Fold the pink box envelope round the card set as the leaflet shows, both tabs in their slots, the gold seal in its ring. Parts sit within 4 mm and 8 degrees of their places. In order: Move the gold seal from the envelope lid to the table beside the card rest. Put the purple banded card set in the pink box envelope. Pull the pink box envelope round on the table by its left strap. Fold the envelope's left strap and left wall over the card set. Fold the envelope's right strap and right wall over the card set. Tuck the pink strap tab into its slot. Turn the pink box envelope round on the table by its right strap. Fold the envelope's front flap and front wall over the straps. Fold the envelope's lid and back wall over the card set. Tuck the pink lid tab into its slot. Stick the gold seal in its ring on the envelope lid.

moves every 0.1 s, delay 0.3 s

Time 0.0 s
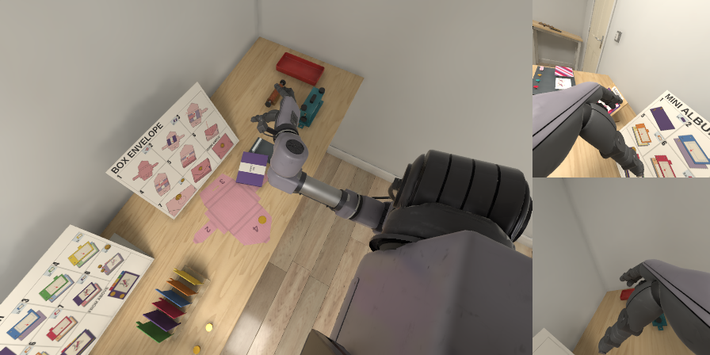C568 R503647365445553565564476573096t515488623i526605624m505606625r484606622l460602603e581653277 L373677180437554556566498575096t515512623i526395624m505394625r484394622l460398603e493650138

hold
B497503506
B490509521
B481516537
B477519545
B479518541
B488510524
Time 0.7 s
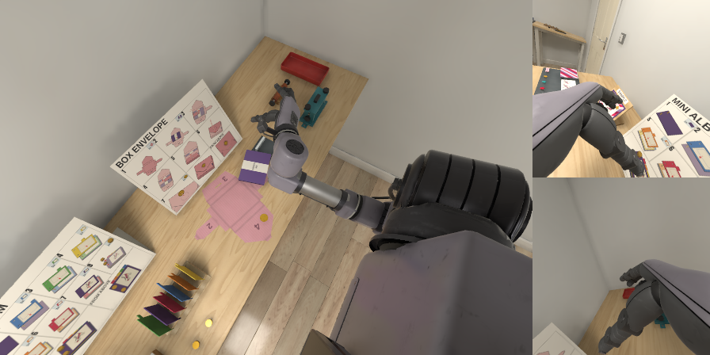C567 R498641367442553562560476576096t515488623i526605624m505606625r484606622l460602603e580647283 L375671177435554554563498578096t515512623i526395624m505394625r484394622l460398603e496645142

hold
hold
hold
hold
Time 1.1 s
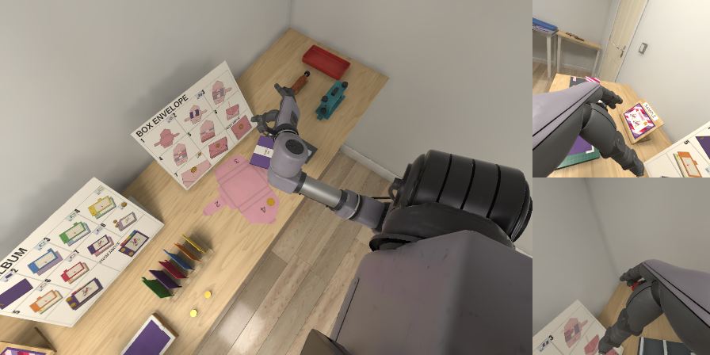C568 R504644366444553564562476575096t515488623i526605624m505606625r484606622l460602603e583649280 L378673178436554555565498576096t515512623i526395624m505394625r484394622l460398603e499647139

hold
hold
R500497500 L500497500
R500490500e500491500 L500490500e500491500
R500482500e500482500 L500482500e500482500
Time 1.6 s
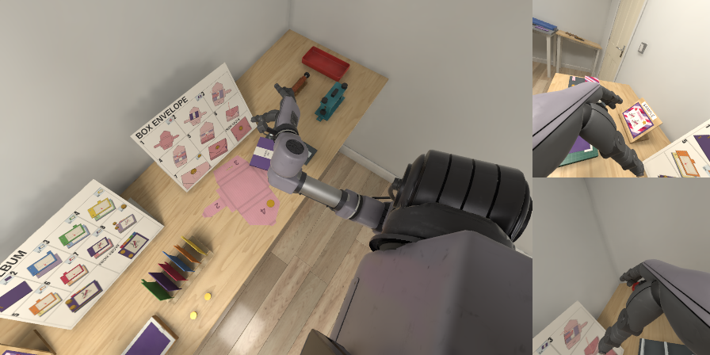C568 R504644366444553564562476575096t515488623i526605624m505606625r484606622l460602603e583649280 L377674179436554555565498576096t515512623i526395624m505394625r484394622l460398603e499647139

R500477500e500477500 L500477500e500477500
R500478500e500478500 L500477500e500478500
R500482500e500479499 L500482500e500479501
R500490500e500487499 L500490500e500487501
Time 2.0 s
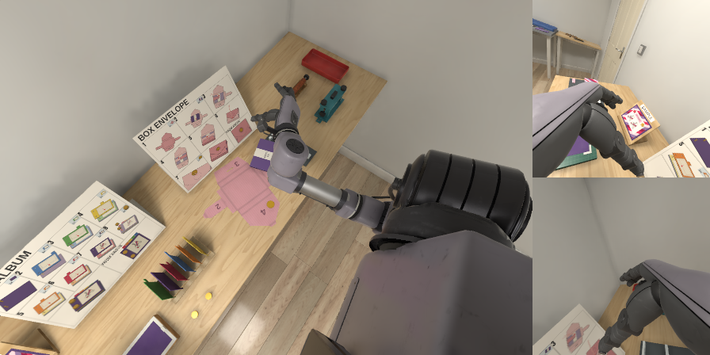C567 R503637367445553565563476574096t515488623i526605624m505606625r484606622l460602603e581645281 L373667182437554556566498575096t515512623i526395624m505394625r484394622l460398603e494642140

L500498500
L500501500
hold
hold
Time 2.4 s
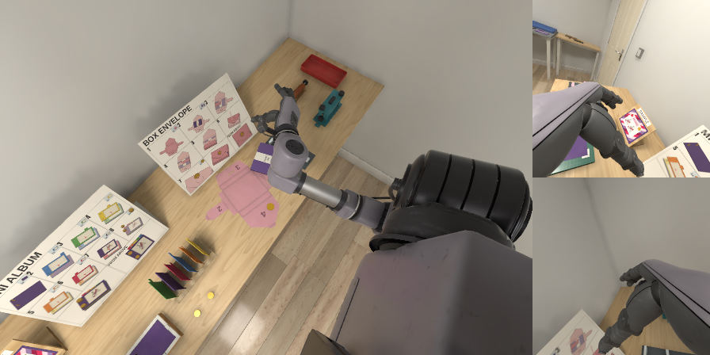C568 R498642364443553563561476576096t515488623i526605624m505606625r484606622l460602603e579647279 L375672174435554554563498577096t515512623i526395624m505394625r484394622l460398603e497645137

R500500500
Rm500496500
Rm500476497r501484501l501495502
Rm500449480r504456492l506472506
Ri500499500m500445456r505439465l512443490
Rm500466457r503453448l511443461
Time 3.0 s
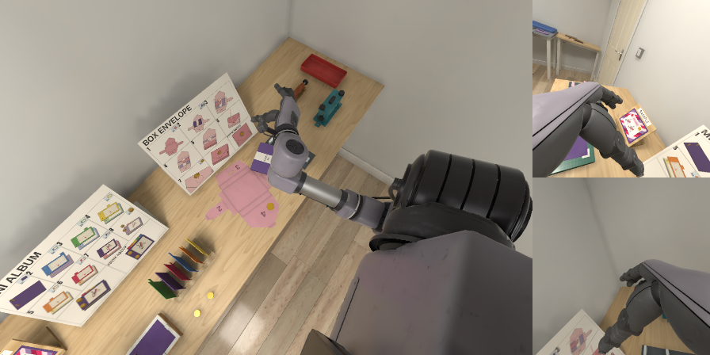C568 R498642364443553563561476576096t515488623i526605624m505605625r484606622l460602603e579647279 L375671174435554554563498577096t515512623i526395624m505394625r484394622l460398603e497645137

Rm500488474r501479458l506468454
Rm500497492l501493470
Rm500499495r500499493l500501488
Rt500501500i500496501r500501496l500500495
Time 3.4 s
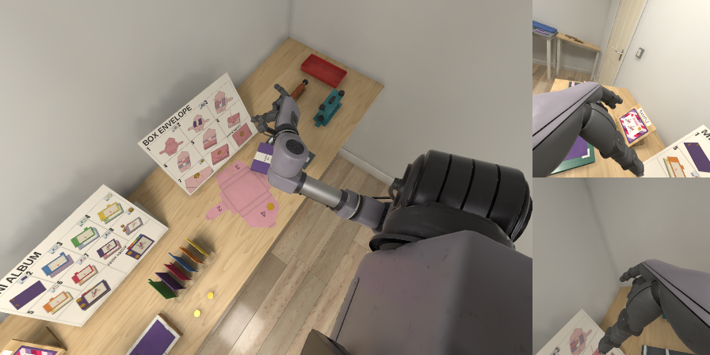C568 R498642364443553563561476576072t515488623i526604625m505545582r489540580l473538581e579647279 L375671174435554554563498577096t515512623i526395624m505394625r484394622l460398603e497645137

R499507500498498497500t500504501i499491501r500501497 L502506499498502497500
R497515499496495492500t500507501i499489501 L504515497495505494500
R496522497495492488500t500509501i499489500 L507522495492509491500
R495526496494491486500t500511501i499490495 L509525495491511489500
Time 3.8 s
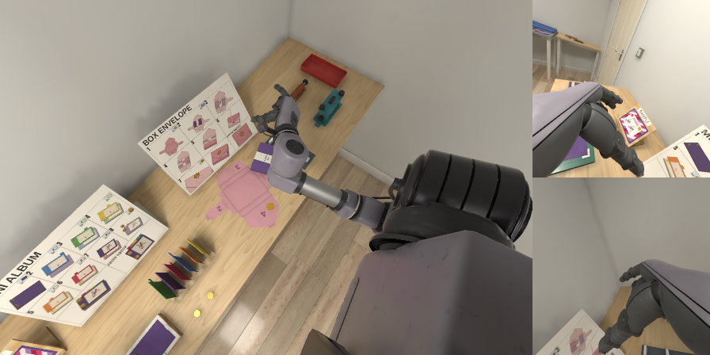C568 R498642364443553563561476576069t515489623i526602625m505543575r489540567l473537560e579647279 L375672174436554554564498577096t515512623i526395624m505394625r484394622l460398603e497645137

R495528495493490486500t500511497i499489490 L511526496491512489500
R495528495493489486500t500511492i499490486 L512526498492513489500
R497528494493489486500t500511487i499491489 L514525499492514489500
R497527493493488486500t500510487i500497494 L515523500493515490500
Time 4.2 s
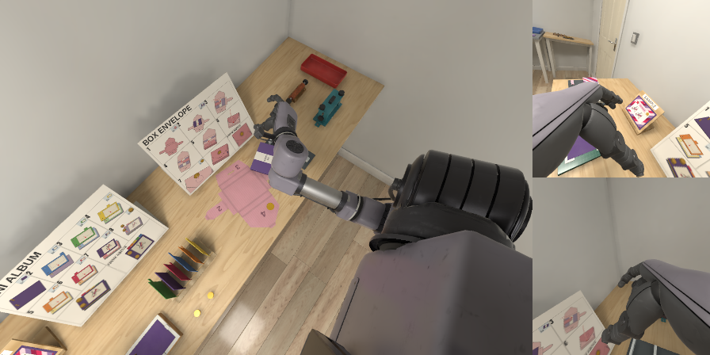C568 R497652362447567552547473584050t515500625i524586623m505543575r489540566l473537559e580647279 L379681173451568555573497568096t515512623i526395624m505394625r484394622l460398603e497644135

R497528492493487487500t500507495i500499499 L517522500494516491500
R498528491494487487500t500508499i499491497m500500498r500500498l500500499 L518521501495517492500
R499527490494487488500t500500498i500499500m500500499r500500499l500501500 L518519503495517493500
R499527489494487488500t500500499i500498499 L518517504496518493500
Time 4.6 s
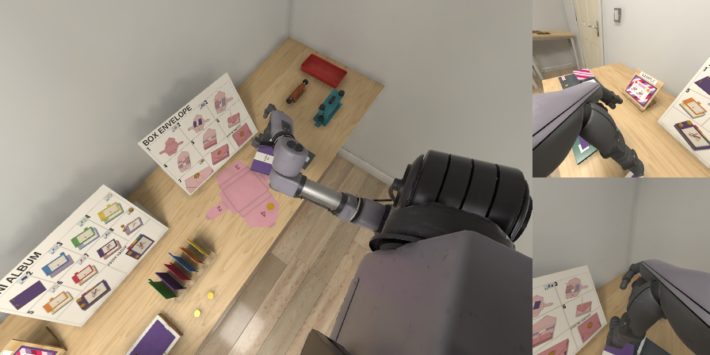C568 R496663359454580538529473592031t515513612i524576610m505543575r489540566l473537559e580647278 L384691173471578555583492555096t515512623i526395624m505394625r484394622l460398603e496643132

R499526489495486488500t500499498i500504501m500500501r500500501l500500501 L519516504497518494500
R499526488495485489500 L519514504498518495500
R500526488495485489500 L520513506499518496500
R501526488495484490500 L521511507500519497500
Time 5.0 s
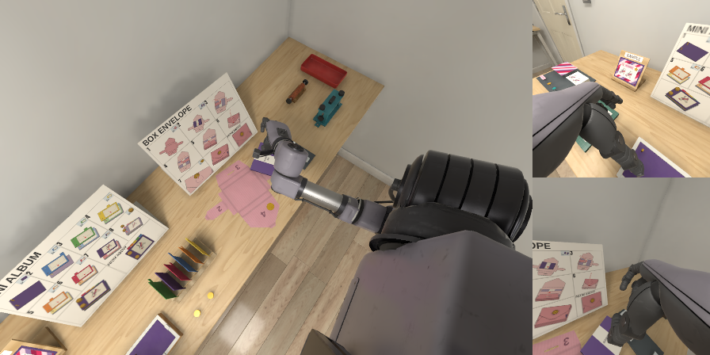C568 R495677354465591521504479598026t515517610i523573609m505543574r489540565l473538559e581647277 L394701174497584554594484530096t515512623i526395624m505394625r484394622l460398603e496641129

R501525487495484491500 L521509506501519498500
R501524486496484491500 L521507507501519498500
R501524485496484491500 L520506508502519499500
R501523485497483492500 L519504508504518501500
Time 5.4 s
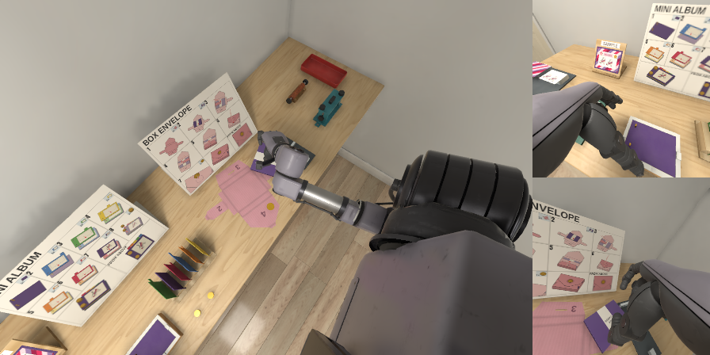C568 R496688348477597508478486597026t516518609i523575610m505543574r489540566l473538560e581647276 L403706177515584552598480504096t515512623i526395624m505394625r484394622l460398603e495639126

R503523485497483493500 L520502508505518502500
R503523484497482494500 L520501509505518502500
R503523484497482495500 L519499509506518503500
R503522484497482495500 L518497509507517504500
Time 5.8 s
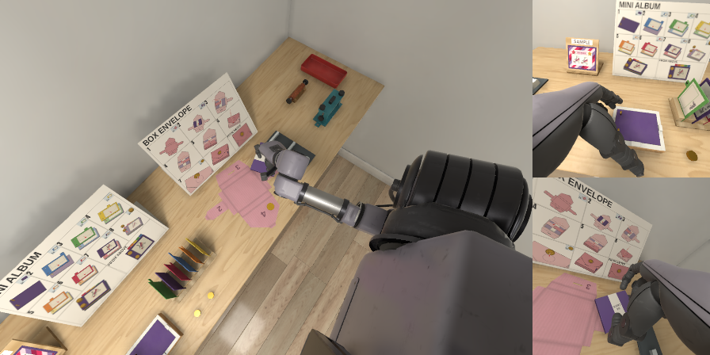C568 R497698342488599500455495589026t516518609i523575610m505543574r489540566l473538560e582647275 L413708180528582549595481477096t515512623i526395624m505394625r484394622l460398603e495638123

R503522482498481496500 L518496509507517505500
R503521483499481497500 L517494510508516506500
R504521483499481497500 L516493510509515507500
R503520483499481498500 L515492510510514508500
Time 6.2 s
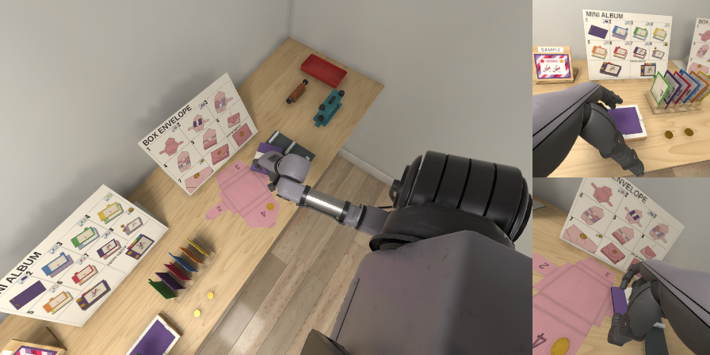C568 R499707336496600494435502576026t516518609i523575610m505543574r489540566l473538560e583647274 L420708184536580548588487455096t515512623i526395624m505394625r484394622l460398603e494636120

R503520483500481499500 L515490511510513509500
R504519483501481500500 L514488510510512510500
R505519482502481501500 L512487509511512510500
R504519482502481502500 L510486510512511510500
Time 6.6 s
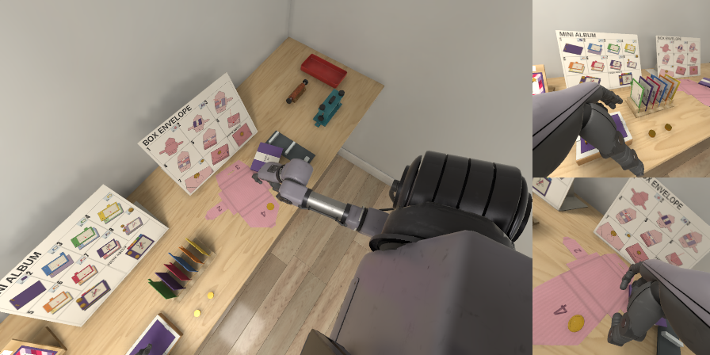C568 R500717327503600493415506552026t516518609i523575610m505543574r489540566l473538560e583646273 L428704189538578550575506434096t515512623i526395624m505394625r484394622l460398603e493634118

R503519483503482503500 L509485510512509511500
R504519483503482503500 L509484510512508512500
R503523488502487502500 L507485508510506511500
R501527495 L504488506508504508500
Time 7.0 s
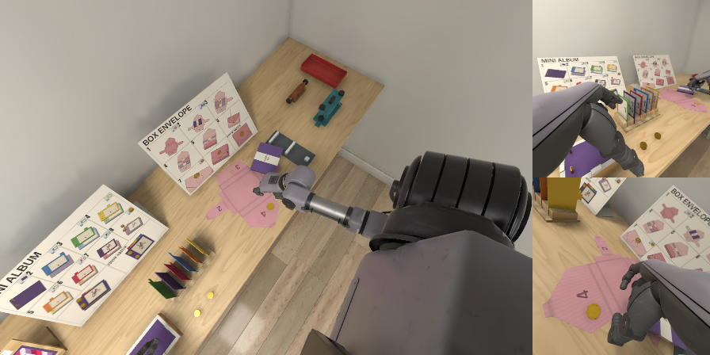C568 R502724321503600496405504531026t516518609i523575610m505543574r489540566l473538560e584646271 L432699193535576555563524426096t515512623i526395624m505394625r484394622l460398603e492632116

R499520500 L502493503505503505500
R500508500
hold
hold
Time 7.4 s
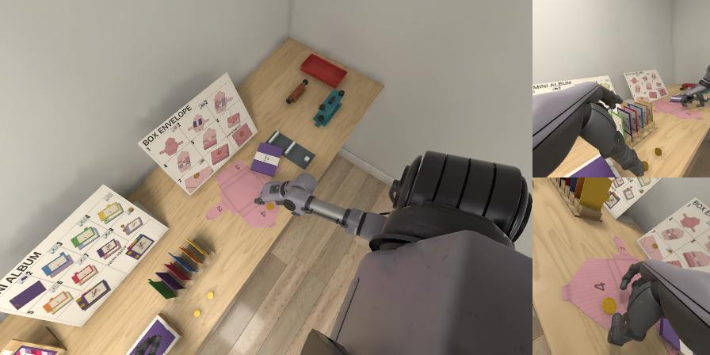C568 R503735316500600500401500513026t516518609i523575610m505543574r489540566l473538560e582647271 L435693197528572563550545426096t515512623i526395624m505394625r484394622l460398603e492630114

R500507500
R499515500
R499516499
R499513500
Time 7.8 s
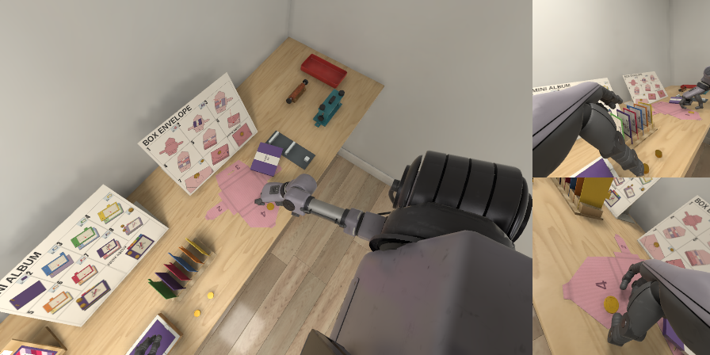C568 R503736316500600500401500513026t516518609i523575610m505543574r489540566l473538560e581647271 L435693197528572563549546426096t515512623i526395624m505394625r484394622l460398603e492630114

R501508500
hold
L500500500
Rt499499501
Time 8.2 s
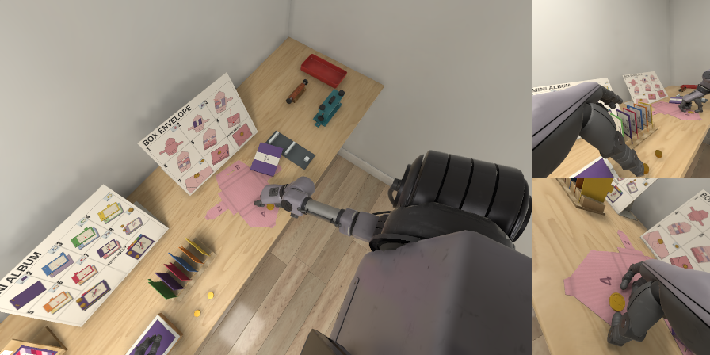C568 R503741316500600500401500513026t516518608i523575609m505543574r489540566l473538560e578648272 L435693197528572563549546426096t515512623i526395624m505394625r484394622l460398603e492630114

Ri500501502
R501502499
R501500499t499503501i500500502
Rt500506501i500496501
Rt500510500i499492500
Rt500511500i499489500
Ri499489500
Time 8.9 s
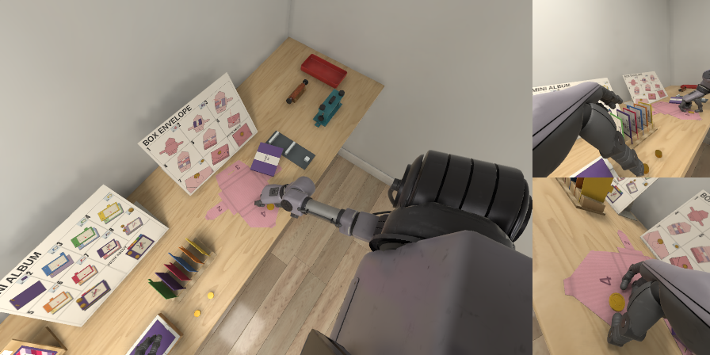C568 R503741316500600500401500513026t515518608i523574609m505543574r489540566l473538560e578648272 L435693197528572563549546426096t515512623i526395624m505394625r484394622l460398603e492630114

Rt500502500i500500501
Rt500496499i500499499m500500499r500500499l500500499
R501502500t501498498i500497497m500500497r500500497l500500497
R501501500i500497498
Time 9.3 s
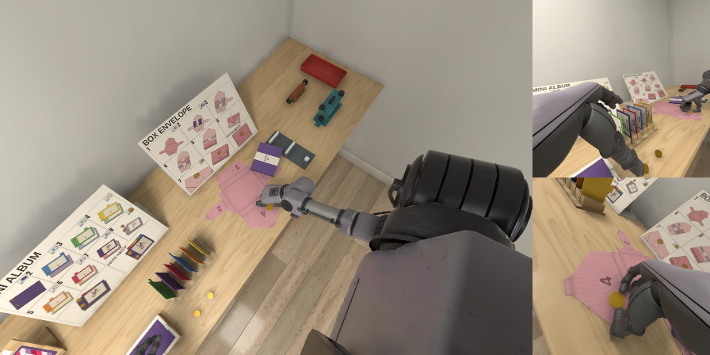C568 R503741316500600500401500513013t515526609i523566610m505543574r489540566l473538560e578648272 L435693197528572563549546426096t515512623i526395624m505394625r484394622l460398603e492630114

R501497500t501502499i500495499m500500497r500500497l500500497
R500494500t500503500m500500497r500500497l500500498
R500491500m500500497l500500498
R500489500t500503499m500500497r500500497l500500498
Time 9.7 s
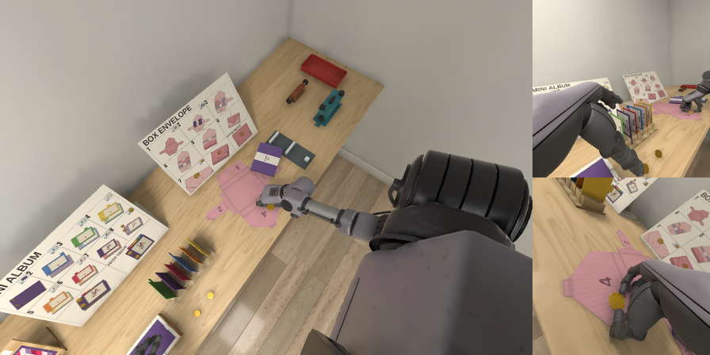C568 R503741316500600500401500513015t516524608i523565608m505543572r489540564l473538558e578648272 L435693197528572563549546426096t515512623i526395624m505394625r484394622l460398603e492630114

R500485500m500500497l500500498
R500483500m500500497r500501498l500501498
R500489500
R500496500m500501498r500501499
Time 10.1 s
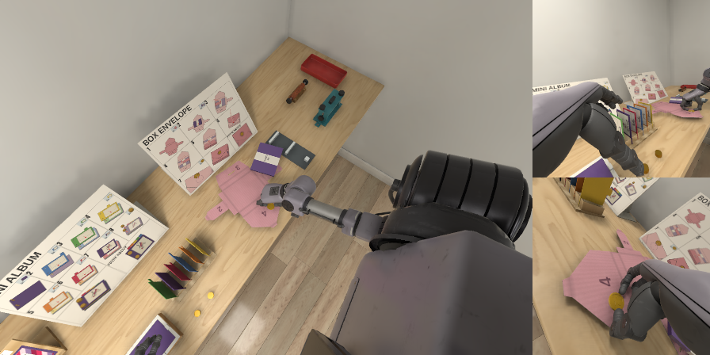C568 R503738316500600500401500513014t516525609i522564609m505544568r489540560l473538555e580648271 L435693197528572563549546426096t515512623i526395624m505394625r484394622l460398603e492630114

hold
Rr500501499l500501499
R502500501
R512500508
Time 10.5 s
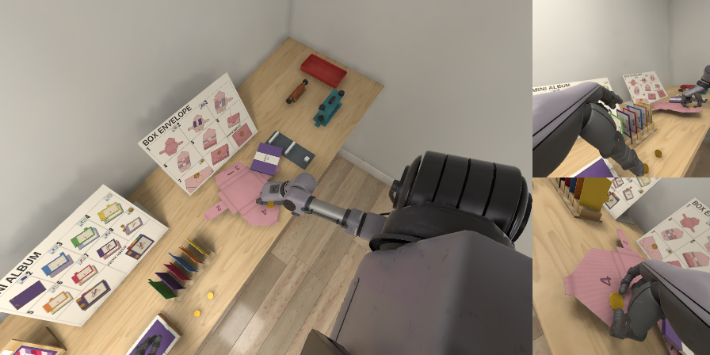C568 R503733316500600500401500513014t515525609i522565610m505544565r488541558l473539553e582647271 L435693197528572563549546426096t515512623i526395624m505394625r484394622l460398603e492630114

R525501517
R536502524
R542502527
R544502529
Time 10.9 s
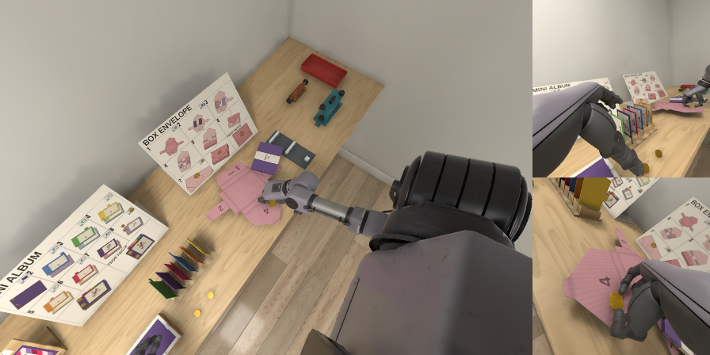C568 R506733318500600500401500513015t515525609i522565610m505545564r488542557l472539552e584646272 L435693197528572563549546426096t515512623i526395624m505394625r484394622l460398603e492630114

R543501529
R544502529
R541504527
R531509521
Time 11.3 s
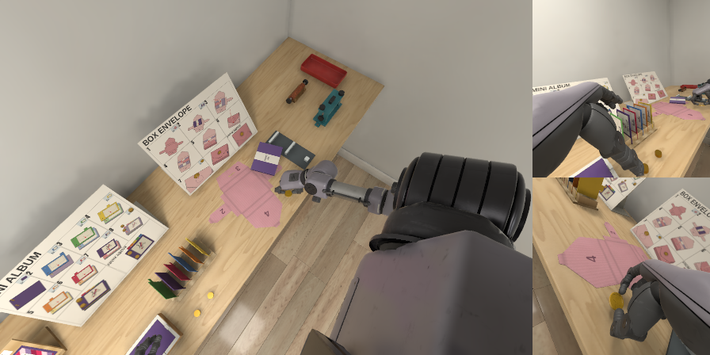C568 R521734328500600500401500513014t515525609i522565610m505545564r488542557l472539552e595639284 L435693197528572563549546426096t515512623i526395624m505394625r484394622l460398603e492630114

R518514512
R508514504
R502510501
R500508500
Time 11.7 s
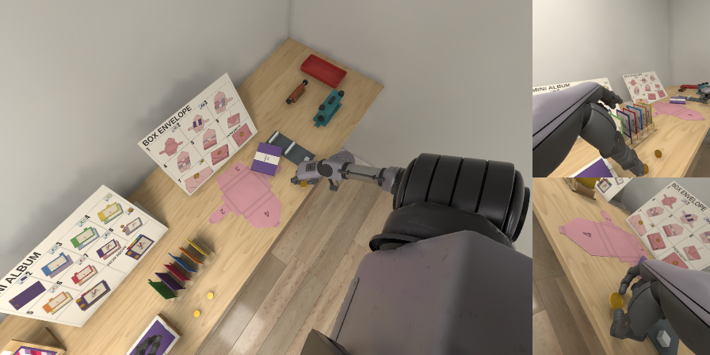C568 R538737340500600500401500513014t515525609i522565610m505545564r488542557l472539552e602631297 L435693197528572563549546426096t515512623i526395624m505394625r484394622l460398603e492630114

R500506499
R500503500
R500501500
hold
